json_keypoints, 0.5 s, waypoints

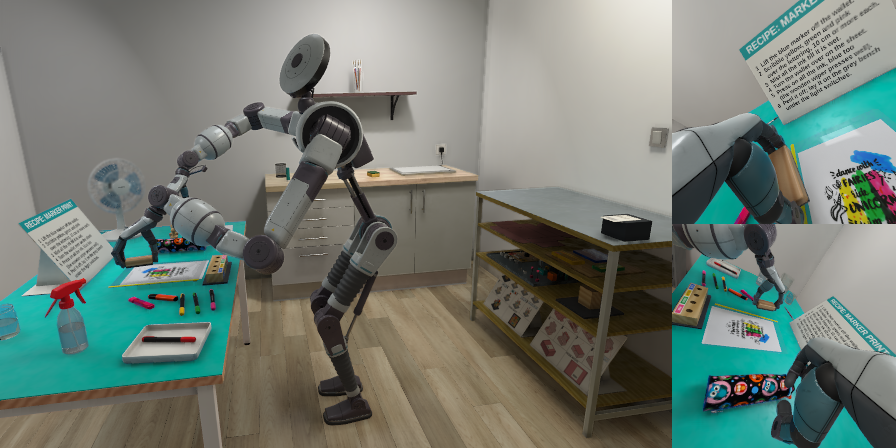R 707 -279 169, -1 0 -100, 57 82 -1, 12, tips 24 35 133, 26 81 135, 9 54 93. L 780 157 94, -1 4 -100, -98 -20 1, 86, tips 21 -4 153, 33 -110 155, 9 -110 155. Base. Camera 292 1762 619, -15 -95 -26, -99 16 -3
{"right": {"points": [708.6, -278.5, 288.8, 698.3, -292.0, 168.9, 716.5, -266.1, 168.6], "thumb": [24.1, 35.3, 133.4], "index": [26.0, 80.7, 135.1], "middle": [8.8, 54.0, 93.2]}, "left": {"points": [782.0, 152.7, 213.7, 728.3, 146.7, 94.1, 832.5, 167.4, 93.5], "thumb": [21.0, -3.6, 153.2], "index": [33.2, -110.0, 154.7], "middle": [9.0, -110.4, 154.6]}, "base": [0.0, 0.0, 0.000]}

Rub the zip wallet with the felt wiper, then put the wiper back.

{"right": {"points": [708.5, -278.2, 289.3, 698.4, -291.7, 169.4, 716.5, -265.9, 169.1], "thumb": [24.5, 34.9, 133.6], "index": [26.5, 81.4, 135.5], "middle": [8.8, 54.0, 93.3]}, "left": {"points": [763.7, 277.5, 215.8, 719.7, 262.0, 96.2, 803.3, 299.5, 95.7], "thumb": [22.0, -28.6, 152.2], "index": [33.2, -98.0, 154.7], "middle": [9.0, -98.4, 153.6]}}
